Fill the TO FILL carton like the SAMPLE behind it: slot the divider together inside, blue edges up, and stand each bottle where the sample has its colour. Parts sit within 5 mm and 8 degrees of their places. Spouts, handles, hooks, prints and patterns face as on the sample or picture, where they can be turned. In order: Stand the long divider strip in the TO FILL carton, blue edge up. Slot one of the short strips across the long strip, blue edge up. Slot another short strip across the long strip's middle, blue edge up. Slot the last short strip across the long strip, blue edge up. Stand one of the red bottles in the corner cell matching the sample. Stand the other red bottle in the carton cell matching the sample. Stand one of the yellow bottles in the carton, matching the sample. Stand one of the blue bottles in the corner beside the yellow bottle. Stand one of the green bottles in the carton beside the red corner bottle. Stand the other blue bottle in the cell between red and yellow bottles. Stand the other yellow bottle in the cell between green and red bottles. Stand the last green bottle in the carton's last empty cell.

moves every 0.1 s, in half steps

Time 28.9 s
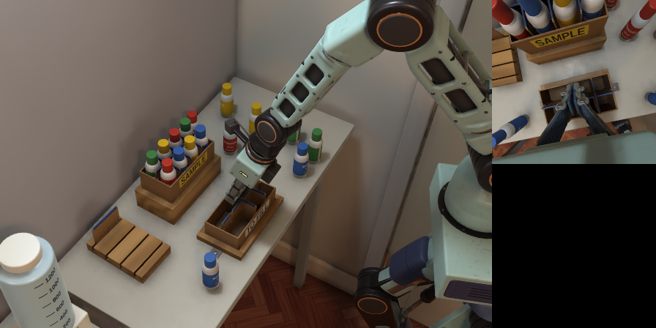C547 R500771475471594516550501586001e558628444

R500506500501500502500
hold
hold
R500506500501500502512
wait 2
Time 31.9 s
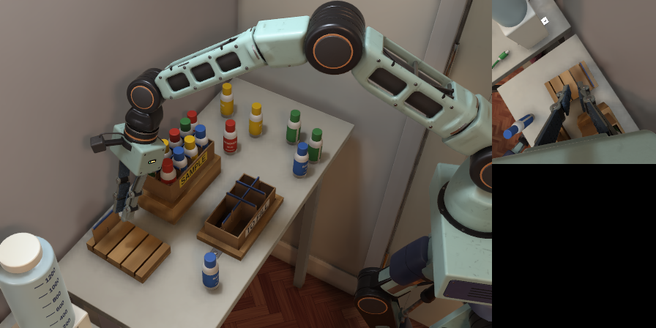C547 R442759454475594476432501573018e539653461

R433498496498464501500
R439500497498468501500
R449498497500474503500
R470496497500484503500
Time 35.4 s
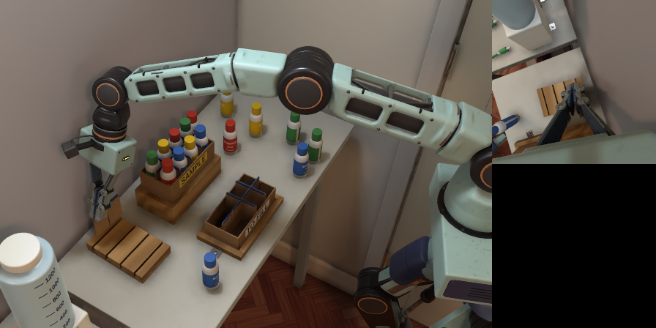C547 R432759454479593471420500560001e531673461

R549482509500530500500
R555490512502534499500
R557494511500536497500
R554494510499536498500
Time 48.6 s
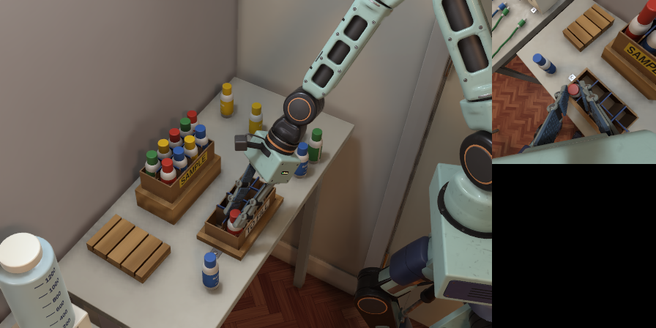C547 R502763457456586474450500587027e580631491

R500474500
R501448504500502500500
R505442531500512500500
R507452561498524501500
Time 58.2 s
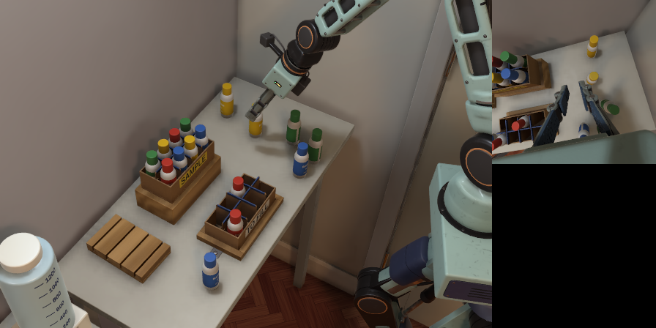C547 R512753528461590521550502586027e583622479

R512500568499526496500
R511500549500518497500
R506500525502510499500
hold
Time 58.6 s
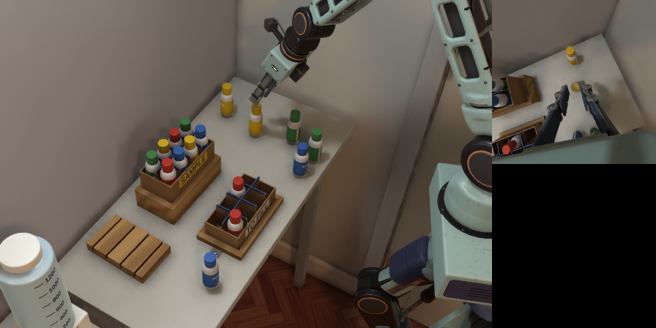C547 R514753540466590526562501578027e579624479

hold
hold
R497516502500500500511
R494532505
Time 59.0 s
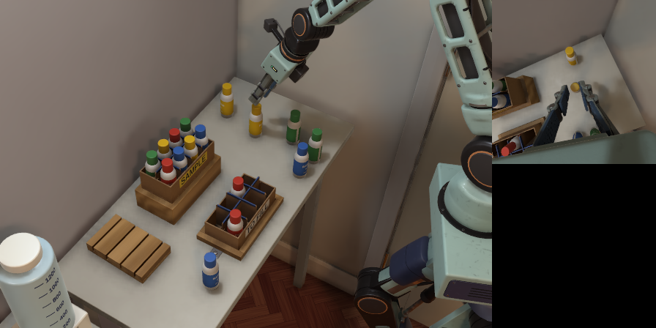C547 R514754540466590526562501578028e578625479

R492540506
R494538505
R498534501
R500528503
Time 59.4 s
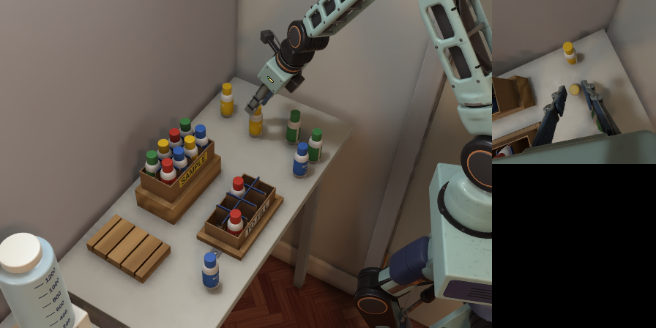C547 R513763541466590526563501578038e575629484

R500516500
hold
hold
R502500499500500500480
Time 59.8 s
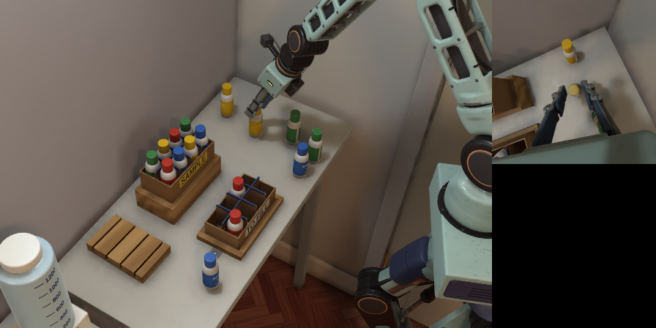C547 R513765541466590526562501578038e574631486

hold
R500500500
hold
hold
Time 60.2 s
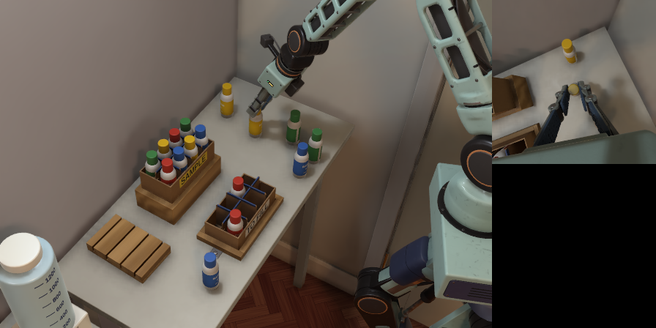C547 R513765541466590526562501578023e574631486

hold
R500500500500500500494
hold
hold
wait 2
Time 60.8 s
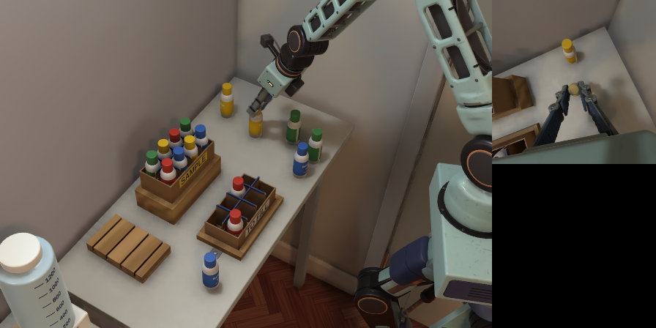C547 R513765541466590526562501578022e574631486

R500476500499504498500
R501452494496508495500
R505436469495512494500
R512436442494516492500
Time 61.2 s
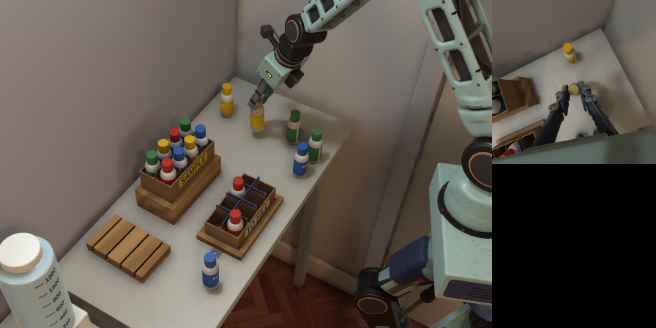C547 R513756538470592525566501575022e573626477

R517448418494520492500
R518464406495520494500
R517472401496520495500
R512472400496520498500
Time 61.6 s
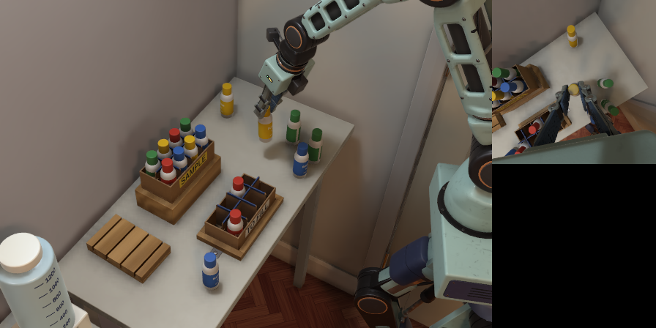C547 R517747519478594526577501564022e575618456

R505472398499520498500
R498474398502518499500
R489474399503518500500
R481474402505520504500e527492431
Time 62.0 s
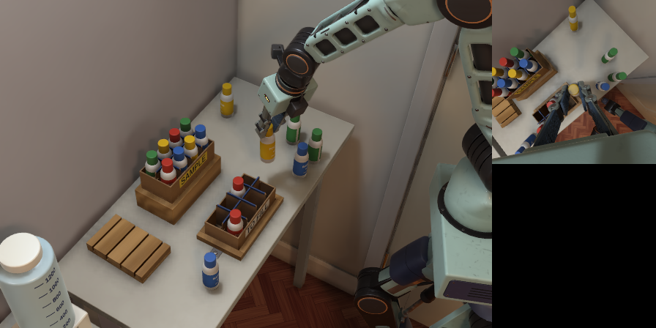C547 R517741496481594529585500553022e581614438

R477474403508520504500
R475474407508518504500
R477480423508514504500
R484488447505510504500
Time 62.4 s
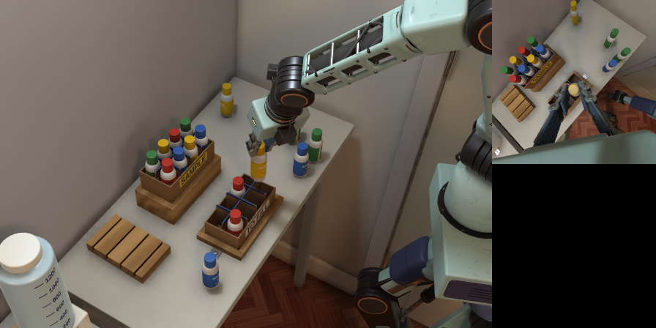C547 R512736477483591537591500541022e585615423

R492494471501506502500
R499496491500502500500
R500500500
hold
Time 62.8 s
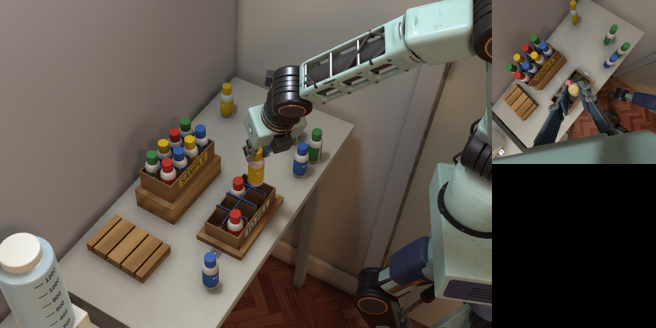C547 R511735473483591539592500539022e586615421

hold
hold
R500522500
R500544497
R500558497
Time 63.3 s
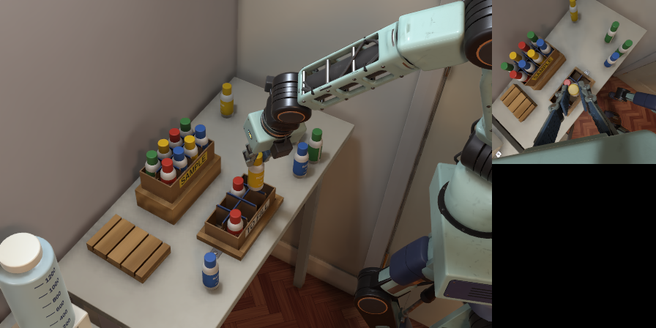C547 R511740473483591539592500539022e582617419

R502560499
R500562500
R500566500
R500562500
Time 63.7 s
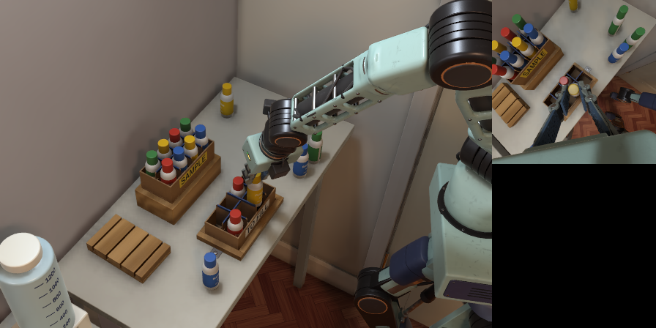C547 R512754473484591539592500539022e572623416

R500556500
R500542500
R502528499
R502512499
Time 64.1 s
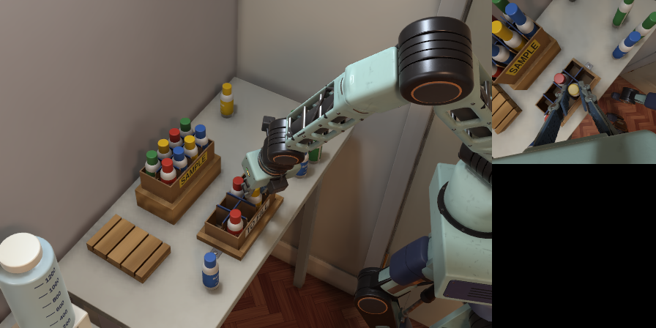C547 R512764473484591538592500539022e564629415

R500502500
R500500500
hold
R500500500500500500510
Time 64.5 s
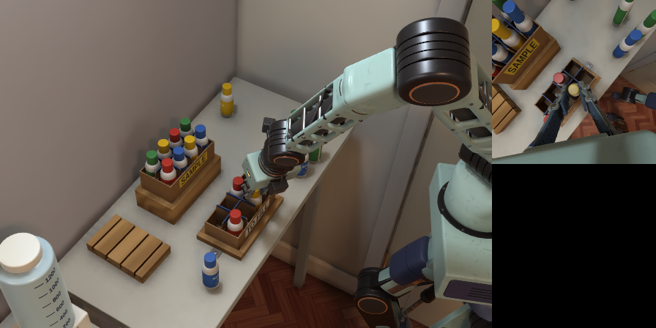C547 R512764473483591538592500539022e564629415

R500500500500500500504
hold
hold
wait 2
R500474500
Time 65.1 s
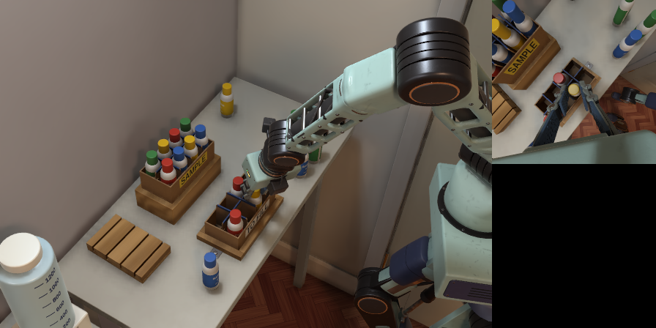C547 R512764473483591538592500539027e564629415

R502448503
R516444515500506500500
R529458533501512502500
R546478553503514500500
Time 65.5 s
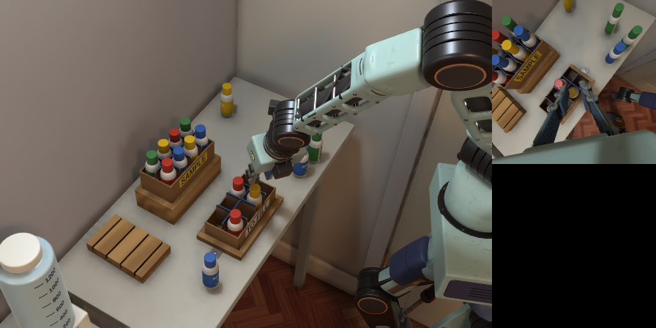C547 R515754477484591539594501535027e572622417

R560494565503516500500
R564502572503516500500
R563502573502516499500
R563502570502516499500
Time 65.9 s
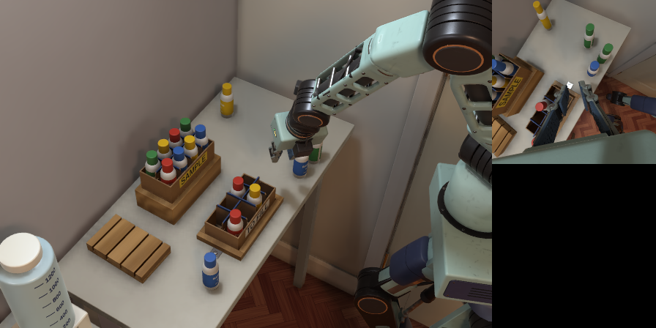C547 R528753492489590542597501524027e573620423

R561502567503514500500
R549502554503510500500
R534502537502508499500
R516500518502506499500
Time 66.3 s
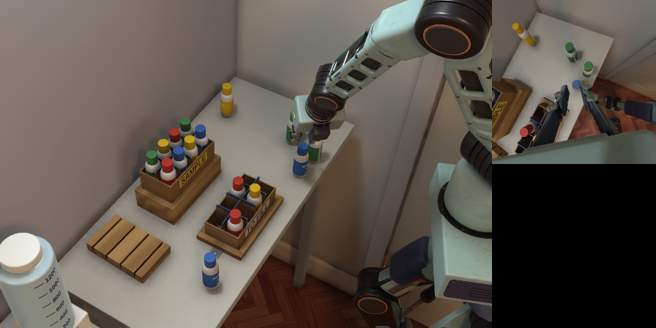C547 R539754504492590544599501516027e572619429

hold
hold
hold
hold
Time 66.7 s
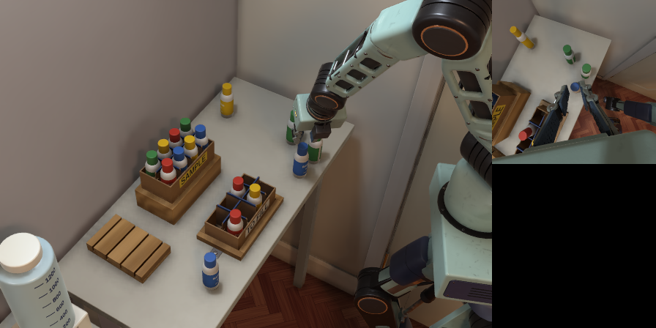C547 R539753505493589544599500514027e572620429

R499516506500500500511
R498532511
R498540511
R499538506
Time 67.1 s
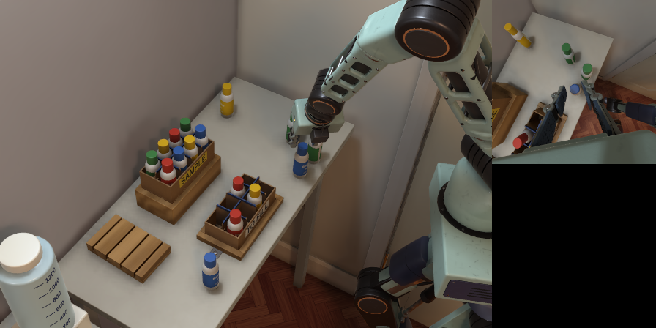C547 R539759506493589544599500514038e566623432

R500532503
R500526503
R498516501
hold
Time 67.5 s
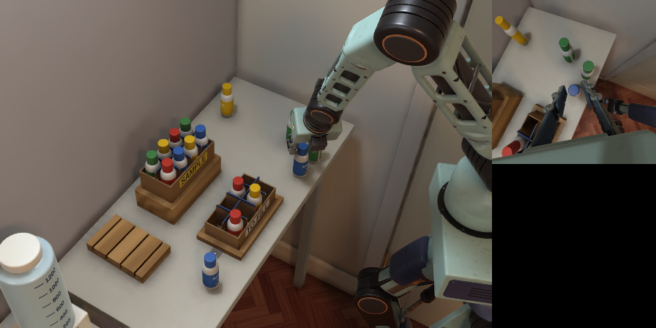C547 R539765507493589544599500514038e560627434

hold
hold
R500500500500500500480
hold
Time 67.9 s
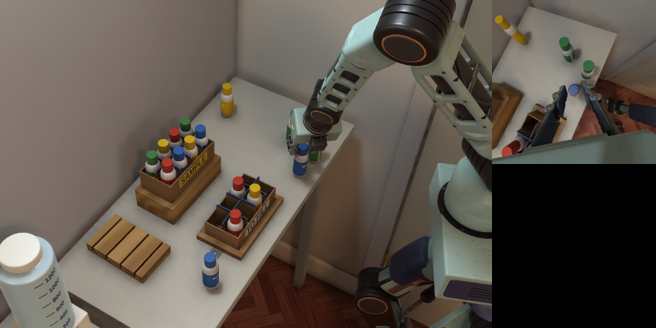C547 R539765507493589544599500514031e560627434

hold
hold
hold
hold
R500498500500500500494
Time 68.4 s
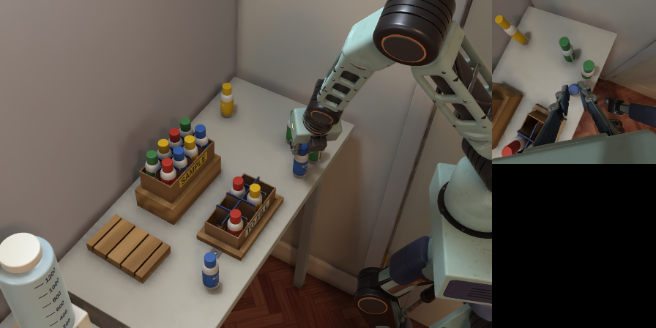C547 R539765507493589544599500514022e560627434

hold
hold
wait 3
R502476499500502500500
R496450495500504500500
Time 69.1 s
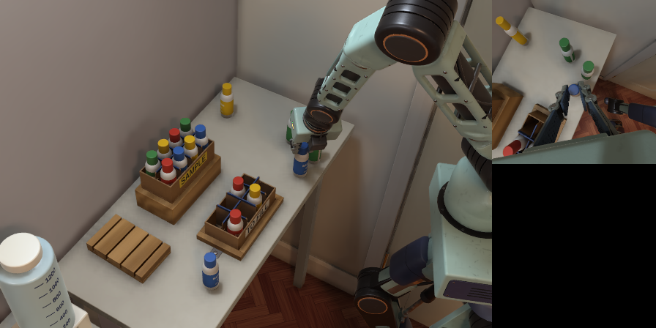C547 R539763507493589544599500514022e562625433

R481430477500506500500
R461424459500508500500
R446432443502510499500
R438442434502510499500
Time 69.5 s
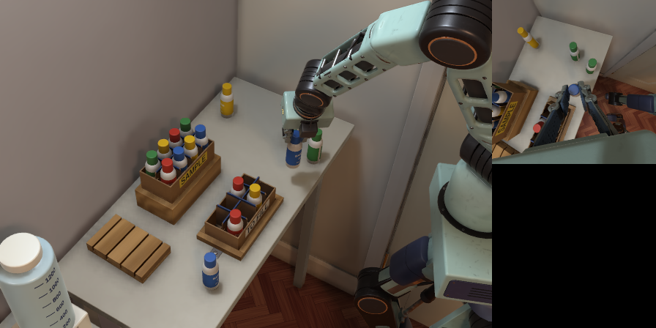C547 R532748499496590544600501508022e573620422

R432446430502510499500
R436450432500510500500e516504464
R447460444501508502500
R463472463501504502500
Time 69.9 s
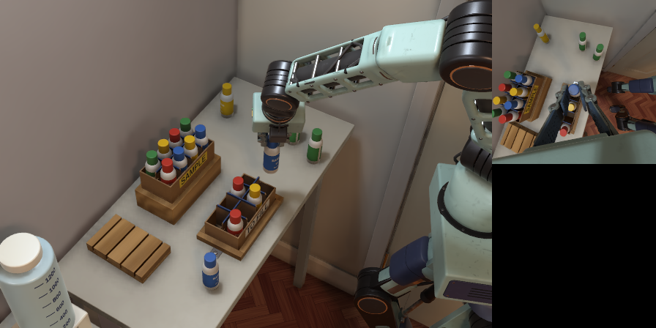C547 R518737485499589545600500501022e577621413

R482486481498502501500
hold
R500500500
hold
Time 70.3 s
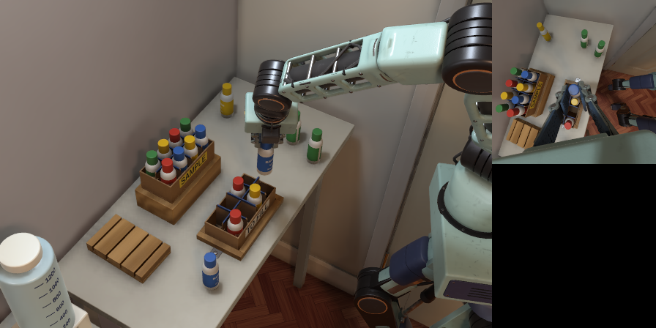C547 R516735482499590544600501500022e577621412

R500504500
R500522500
R500542500502500499500
R500554500
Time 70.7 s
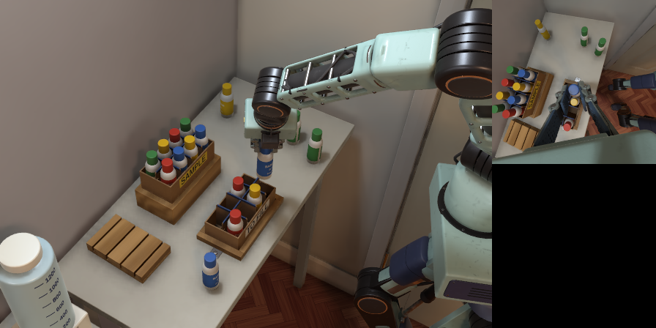C547 R516740482500589545600500500022e574624411

R500560500
R500564500
R500566500
R500562500
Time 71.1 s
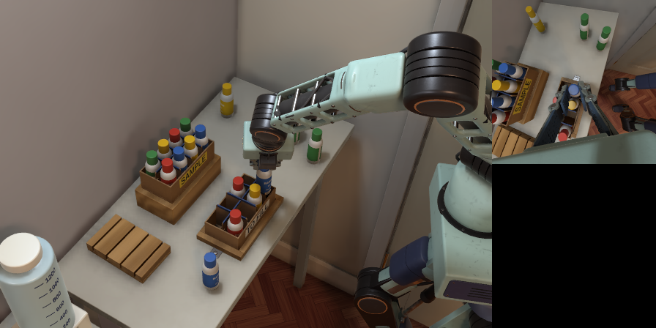C547 R516754482500589545600500500022e565631409

R500556500
R502542499
R502528499
hold
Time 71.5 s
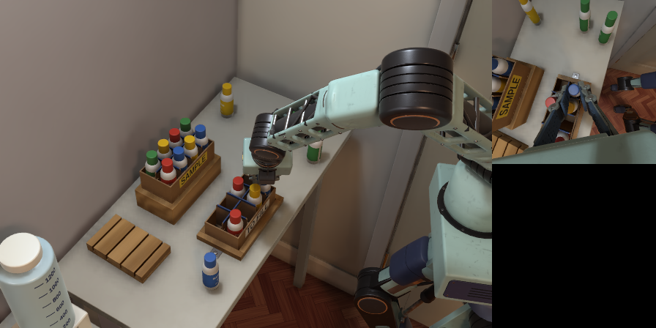C547 R516764482500589545600500500022e558636409

R500502500
hold
hold
R500500500500500500510
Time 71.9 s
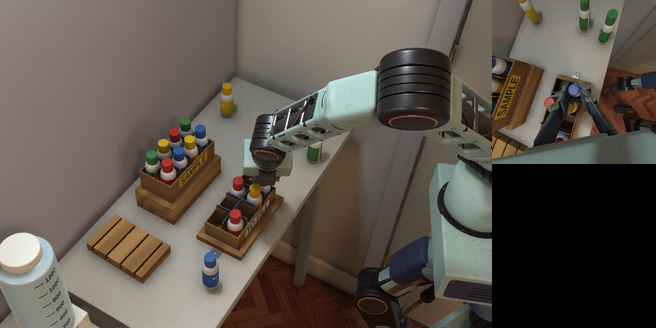C547 R516765482500589545600500500023e558636409

R500500500500500500504
hold
hold
hold
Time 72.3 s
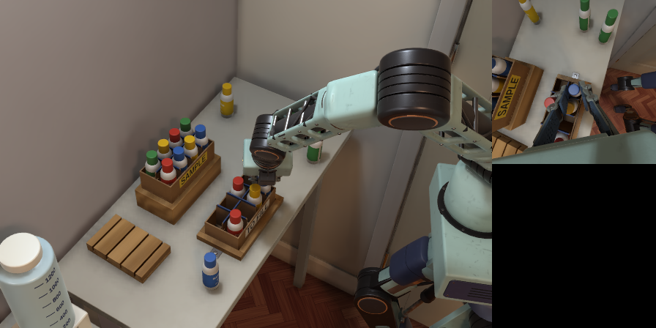C547 R516765482500589545600500500027e558636409

hold
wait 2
R500474500
R501452504500502500500
R511462529500512500500
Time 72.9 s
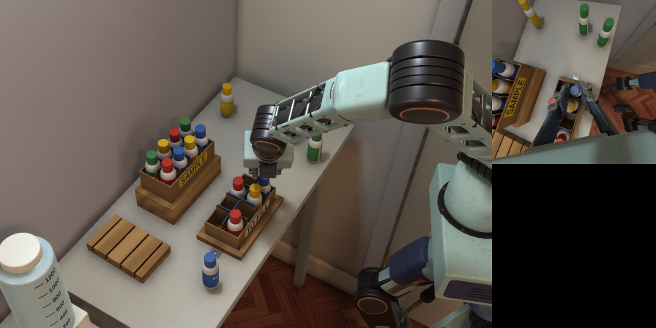C547 R517758483500589545600500498027e562633410

R518484556500524500500
R522496571498532501500
R524496571498534501500
R524494571500536500500
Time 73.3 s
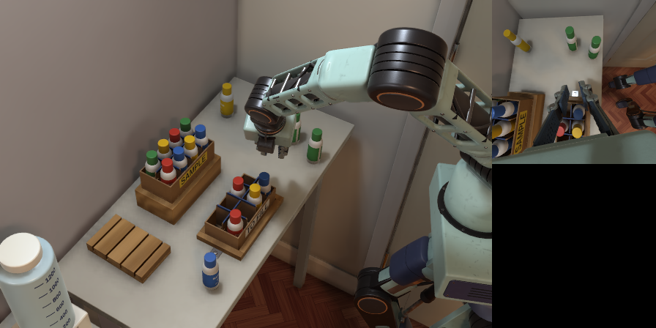C547 R522757498511590542597500475027e557634417

R523494572500536500500
R523494572498534501500
R524494571498534501500
R524494571500534500500
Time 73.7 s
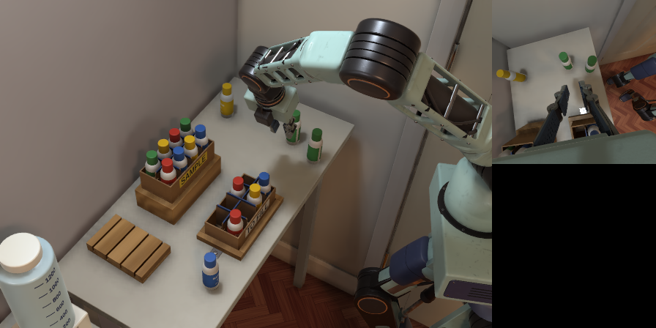C547 R527756514521590537586500450027e550638427

R524494571500534500500
R524494571498534501500
R524494571500534503500
R521496559501528502500
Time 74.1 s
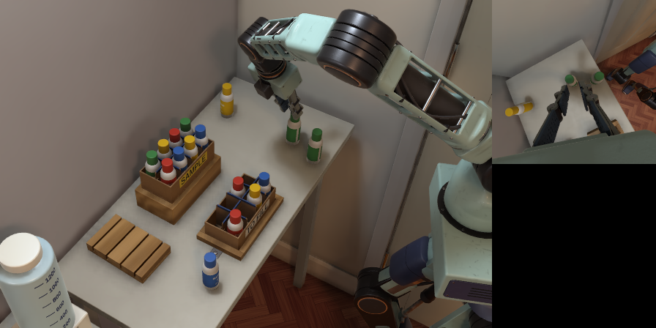C547 R532755530529591529571500429027e544643440

R516496545500522500500
R509498526500512500500
hold
hold
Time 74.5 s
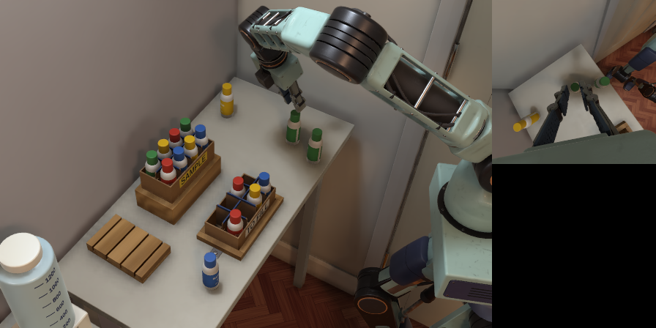C547 R534754534532591527565500424027e542646446

hold
R502516503500500500511
R505532506
R505540506
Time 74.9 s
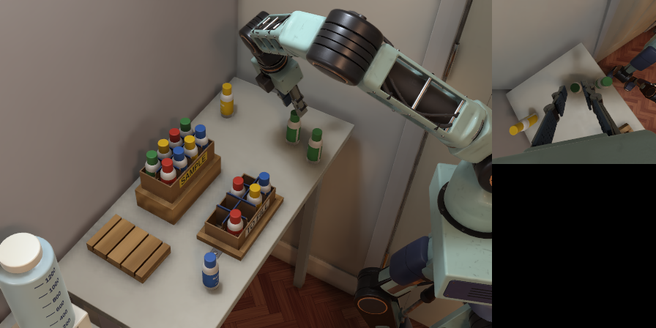C547 R534759535532591527565500424038e541647446

R505538504
R504534502
R503528500
R500516500
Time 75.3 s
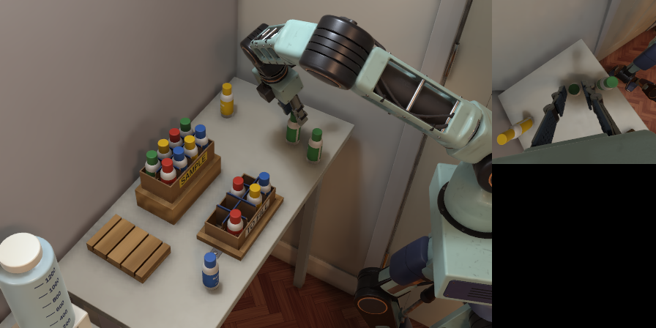C547 R535766535532591527565500424038e539651448

R500504500
hold
hold
R500500500500500500480
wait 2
